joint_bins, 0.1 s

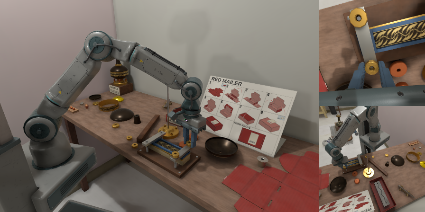R joints 58 38 -25 85 18 61 125, 208 -552 80, 0 1 -100, 54 84 1, 27. Torso joints 375. Base. Camera -451 -653 528, 87 29 -40, 31 -95 -3

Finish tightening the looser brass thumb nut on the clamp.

128 128 127 128 129 128 131 0 128 128 128 128
